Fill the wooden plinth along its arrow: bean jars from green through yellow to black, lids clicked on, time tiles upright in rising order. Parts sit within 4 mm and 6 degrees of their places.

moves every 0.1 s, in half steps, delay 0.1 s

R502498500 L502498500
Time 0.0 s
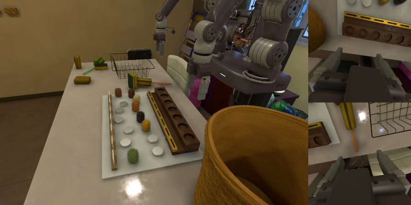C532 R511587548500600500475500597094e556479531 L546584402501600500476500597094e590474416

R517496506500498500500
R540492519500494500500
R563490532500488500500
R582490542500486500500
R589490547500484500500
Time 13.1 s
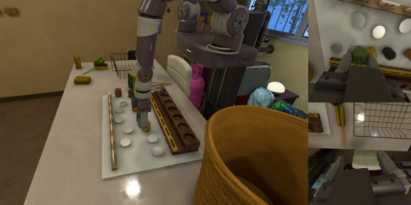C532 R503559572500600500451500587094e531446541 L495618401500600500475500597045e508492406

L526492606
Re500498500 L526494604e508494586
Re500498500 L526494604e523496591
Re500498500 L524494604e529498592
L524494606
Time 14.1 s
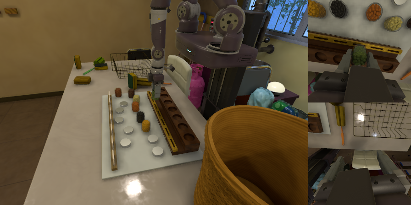C532 R503559572500600500451500587094e531445541 L509617458500600499475501597045e515490455

L524502606
L523504608
L520506601
L519510593
L515514572
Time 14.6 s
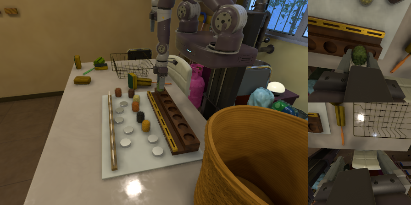C532 R503559573499600500451500587094e531445541 L515619485500600499475501597045e521492480

L510516550
L505510527
hold
hold
hold
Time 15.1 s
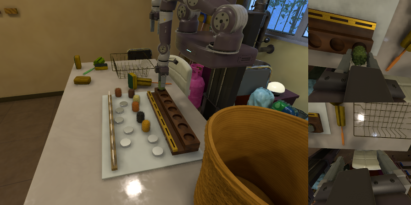C532 R503559572499600500451500587094e531445540 L516622492500600500475500597045e522495485

hold
hold
L502500496
hold
L502500496
hold
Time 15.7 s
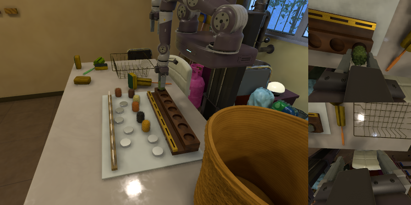C532 R503559572499600500451500587094e531445541 L516622491500600499475501597045e522495485

hold
hold
L502504496
L502508496
L502510496
L502512498
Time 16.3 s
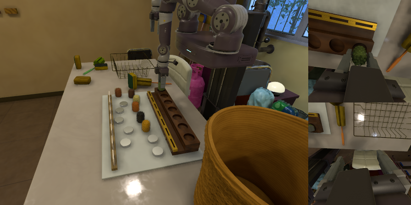C532 R503559572499600500451500587094e531445541 L516624491500600499475501597045e522497485

L500514498
L502514496
L502508498
hold
hold
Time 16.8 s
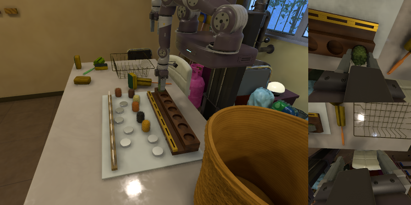C532 R503559572499600500451500587094e531445541 L516627491500600499475501597045e522500485

L502498496
hold
hold
R495508473500502500465 L502500496
R489520444500504500500 L502502498500500500514
R483528421500504500500
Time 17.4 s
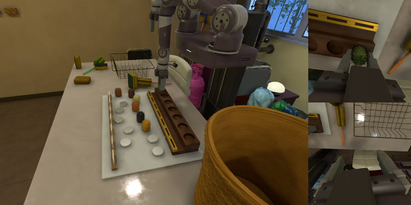C532 R502560569500600500452500588076e530445539 L516627491500600499475501597050e522500485

R481532405500506500500 L502500496
R478536399500508502500
R478536399500506502500
R480536401498506502500
R480536401498506502500 L502496498
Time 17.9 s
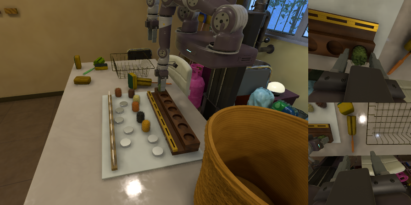C532 R496570544500600501457499590059e520448531 L516627491500600499475501597059e522500485

R481536405498506502500 L502478498
R481534411498506502500 L500456498
R485528426498506502500 L501452492
R491520444 L502460486
R493516457498502500500 L502466484
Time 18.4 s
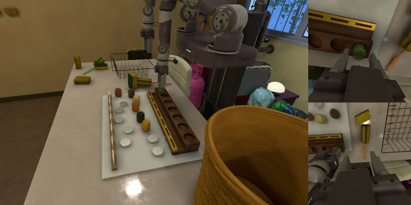C532 R491579523499600500462499593059e510453522 L516620491500600500475500597059e522493484

R493516459 L502466484
R493516459500502502500 L500466482
R489522444500504502500 L493476459
R485536422500506500500 L485490424
R481548407500506500500 L482498397e449496437
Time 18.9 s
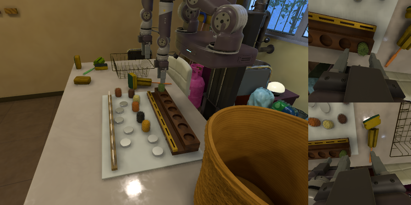C532 R488585509500600500465500594059e501461509 L514611483500600499475501597059e519483476

R479552403500506502500 L481502389e446500427
R481554407500506502500 L483506391e445504419
R484558413498506502500 L480504397e452506416
R486566418498506502500 L480504397e457506408
R485570422500506502500 L480506397e461508403
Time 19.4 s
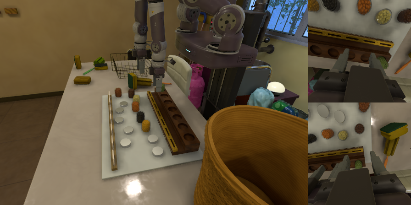C532 R483599486500600500470500595059e495473493 L508611457501600500475500597059e507484458

R488576430 L480510397
R491580442498504502500 L478512397
R494574463 L478514399
R498562482 L478518399
R501540492 L479526407
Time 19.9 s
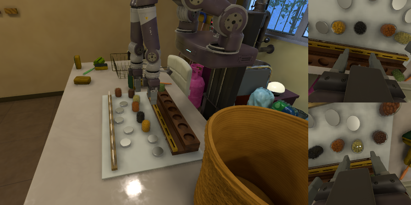C532 R480622469500600500474500597059e490497477 L501615427501600501475499597059e499488424

L482536415
L488542434
R502498502 L493542461
L496530483
L498512496
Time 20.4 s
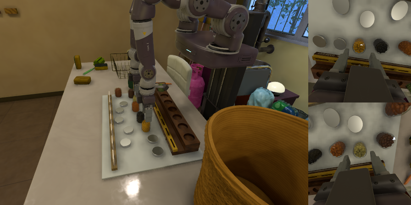C532 R479625468499600500474500597059e490499477 L497625409501600501475499597059e498498409

hold
hold
L502498502
hold
hold
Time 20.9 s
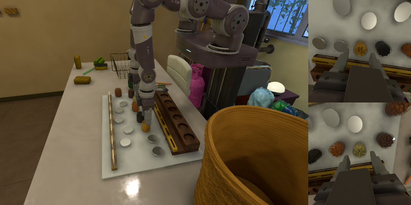C532 R479625468499600500474500597059e490499477 L497626409501600500475500597059e498498409

L500498504
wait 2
L502498502
hold
R502500502
R498508502
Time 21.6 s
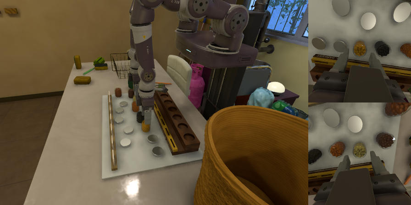C532 R479625468499600500474500597059e490499477 L497626409501600500475500597059e497498410

R496516500500500498500
R496522500
R500528502
R502534502
R504534502
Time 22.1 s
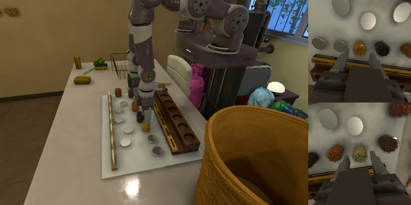C532 R478633468500600500474500597059e488506476 L497626409501600500475500597059e497498410

R502524500
R502512500
hold
R502500502
R502498502500500502484
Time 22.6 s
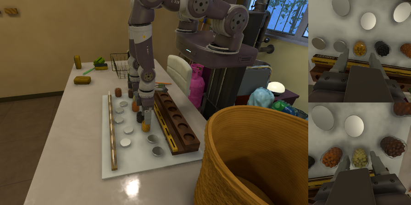C532 R478636468500600500474500597059e488510476 L497626409501600500475500597059e497498410

hold
R502498502500500500500
hold
R502494502500500500490
R508474503500500500490
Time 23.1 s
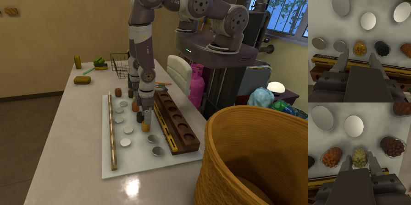C532 R479636469500600500474500597045e488509476 L497626409501600500475500597059e497498410

R518454502500500500490
R540442505e515442490 Le502500500
R563440510e531440490
R579452512e546452489
R589468513e550470484
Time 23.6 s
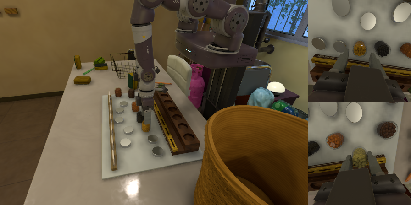C532 R491622470499600500474500597045e495495474 L497626409501600500475500597059e498498410

R593480513
R595490513
R589496513
R579500512
R563506510
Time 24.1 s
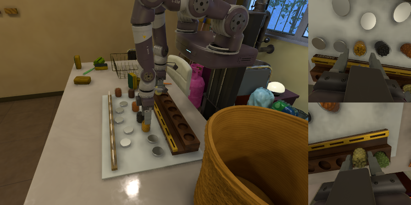C532 R515620473499600500474500597045e510493465 L497626409501600500475500597059e498498410

R541510507
R519508506
hold
R502498502
hold
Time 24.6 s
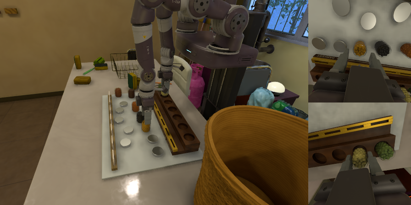C532 R520621474500600500474500597045e513496463 L497626409501600500475500597059e498498410

R502500500
R502504500
R502508502
R502510502
R502512502
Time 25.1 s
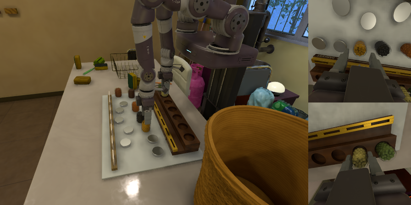C532 R521623474500600500474500597045e513498462 L497626409501600500475500597059e498498410

R502514502
R502514502
hold
hold
hold
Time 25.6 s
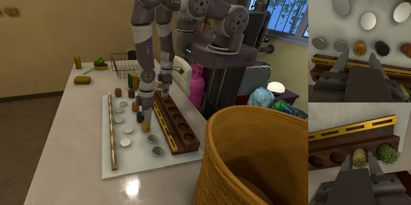C532 R521626474500600500474500597045e512501462 L497626409501600500475500597059e498498410

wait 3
R502498504
hold
hold
L502500502
R502502500 L500518502
R502504500500500500514 L500538504
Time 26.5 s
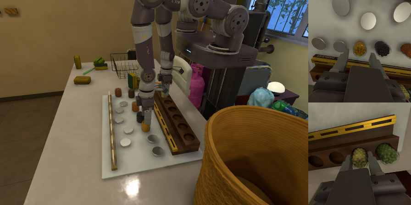C532 R521627475500600500474500597045e512501462 L497628409501600500475500597059e497500410

L500542502
L502536502
L502524502
L502512502
hold
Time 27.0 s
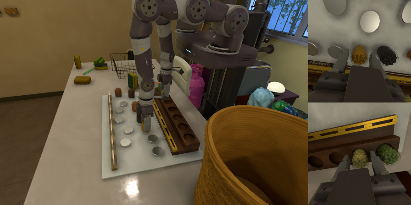C532 R521627474500600500474500597059e512501462 L496636410501600500475500597059e496509410

hold
L502498502500500500484
hold
hold
hold
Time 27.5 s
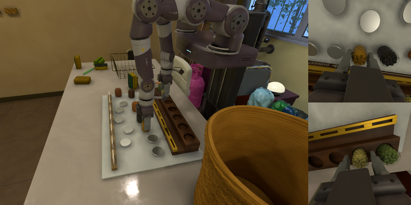C532 R521627474500600500474500597059e512501462 L496636410501600500475500597045e496509410

R502494502 L502494500500500500490
R502472502 L503474504500500500490
R498448504 L507448511500500500490
R485428508 L519430528
R468420516 L530428550
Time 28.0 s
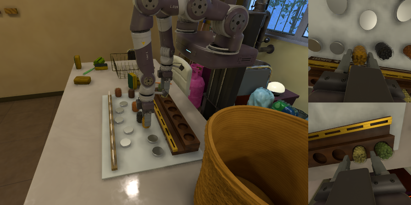C532 R519617475500600500474500597059e512490466 L498627412501600500475500597045e497499412

R444432528 L540446569
R423452537 L550470583
R411470540 L552486587500500500500
R405482539 L554496589
R403490539 L558500590
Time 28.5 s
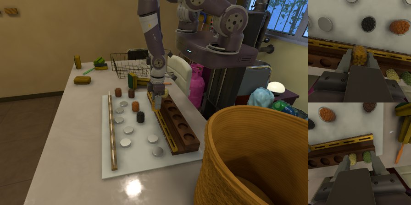C532 R498605484500600499474501597059e499477485 L511619433500600499475501597045e498493435

R407494539 L558500590
R413496538 L554502583
R419498535 L551506577
R434504526 L539510559
R453506519 L527512540
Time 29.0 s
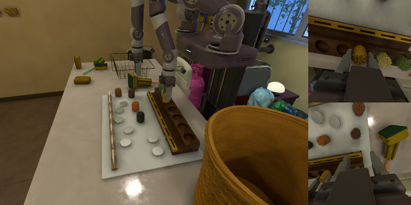C532 R477604493500600500474500597059e490478497 L523620453500600499475501597045e505495460

R475504509 L514510518
hold
hold
L504498498
hold
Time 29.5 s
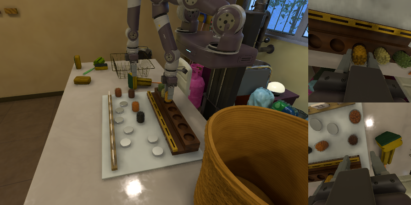C532 R472605494500600500474500597059e487480500 L526621456501600500475501597045e508497468

hold
R502498498
R502498496
hold
hold
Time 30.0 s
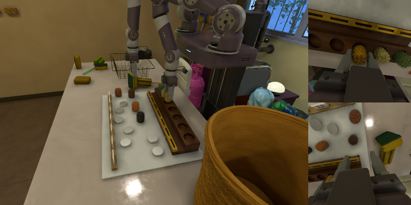C532 R472605494500600500474500597059e488480500 L526621457501600499475501597045e508497468

hold
L504504498
L504508498
L502512498
L502514498
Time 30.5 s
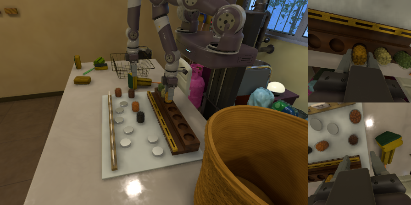C532 R472605494500600500474500597059e488480500 L526623456501600499475501597045e507498468

L502514498
L502512500
L502508500
hold
hold
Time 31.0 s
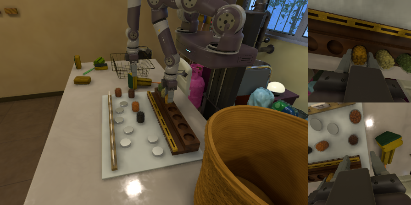C532 R472605494500600500474500597059e488480500 L526626456501600499475501597045e507503468

hold
L502500498
L502502498500500500514
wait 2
L502500500
L502496500
L502474498
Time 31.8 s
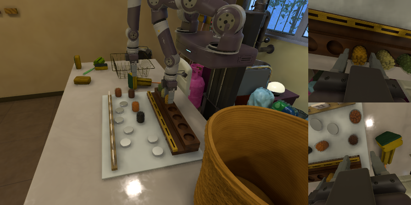C532 R472605494500600500474500597059e488480500 L526627456501600499475501597059e507503468

L498452498
L482438496
L463438493
L437462490
L415488488
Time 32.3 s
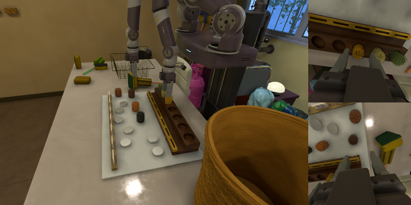C532 R472605494500600500474500597059e488480500 L520614456500600500475500597059e507487460

L405502487
L405508487
L405512488
L409518489
L421526488
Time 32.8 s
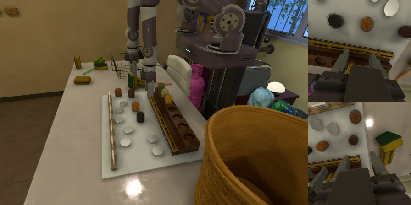C532 R472605494500600500474500597059e488480500 L493616452501600500475501597059e501490449

L433536488
L455538493
L476536495
L494522499
L502506500
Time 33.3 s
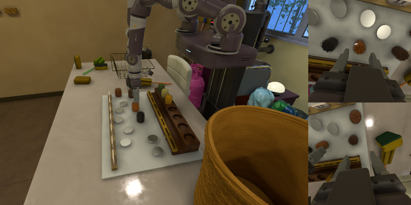C532 R472605494500600500474500597059e488480500 L479625450501600500475501597059e497501446

hold
hold
L502520498
L502540498
L502544498
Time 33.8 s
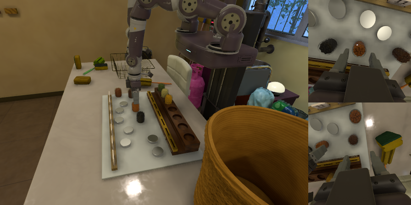C532 R472605494500600500474500597059e488480500 L480628450501600499475501597059e497502447

L502536498
L504524500
L504512500
L502504500
hold
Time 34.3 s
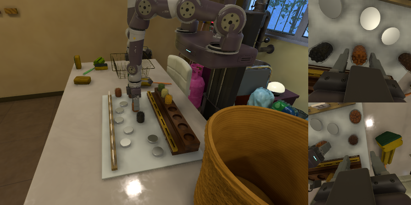C532 R472605494500600500474500597059e488480500 L480637450501600499475501597059e495511447

hold
L502498498500500500485
hold
hold
hold
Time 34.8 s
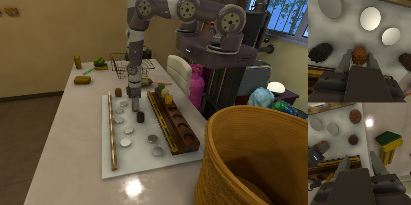C532 R472605494500600500474500597059e488480500 L479637450501600500475501597045e495511447

R498500498 L502494500500500500490
R479510493 L506472499500500500490
R455522491 L514444498500500502490
R435534486 L533426492
R423544485 L554422488
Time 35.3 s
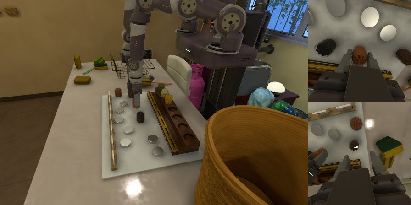C532 R463610492500600500474500597059e483486499 L483626450500600500475500597044e497500447

R423552485 L574432485500500498500
R435554486 L589450481
R457550491 L602464476
R476542495 L608476475
R492522497 L606488476
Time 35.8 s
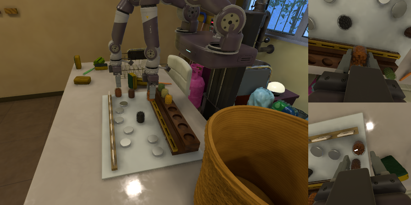C532 R448624489501600500474500597059e477502499 L504614445500600500475500597044e502487445

R500506498 L603496478
L597512479
R502498500500500502500 L585526482
L556536487
L527538493
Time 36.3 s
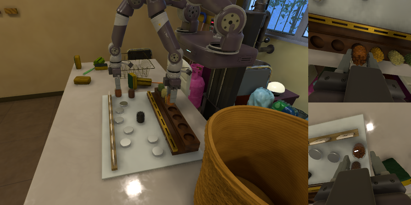C532 R447626489500600500474500597059e476505498 L529617439500600500475500597044e502494446

L510524497
hold
hold
hold
L502502500
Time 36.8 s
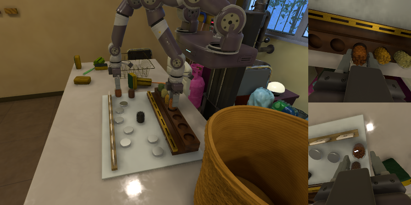C532 R447626489499600500474500597059e476505498 L531621439501600500475500597044e500502447

L502508500
L502512500
L502514500
L502514500
L502512500
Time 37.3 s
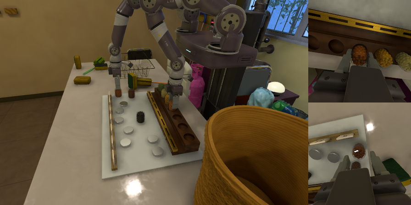C532 R447626489499600500474500597059e476505498 L531625439501600500475500597044e500506447

L502508500
hold
hold
R502518496 L502500500
R502540496 L502502500500500500514
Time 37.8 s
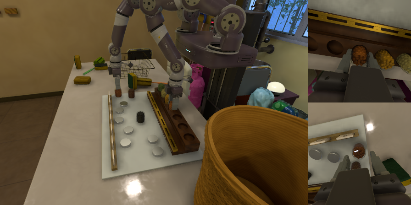C532 R447627489500600500474500597059e476507498 L531626439501600500475500597044e499507447

R502544498
R502538498
R502524498
R502512500
hold
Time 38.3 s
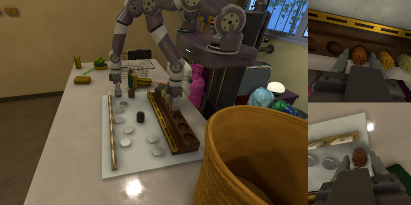C532 R447636489500600500474500597059e475515498 L530627439501600500475500597058e499507447

hold
R504498500500500500485
hold
hold
R502498498500500500497
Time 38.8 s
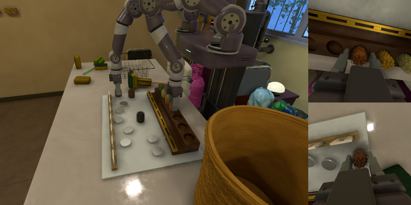C532 R447636489500600500474500597046e475515498 L531627439501600500475500597058e499507447

R502494498500500500490 L502494500
R506468497500500500490 L502472498
R513438490500500500490 L500446496
R531420476 L492426487
R551418464 L479418473e529394447
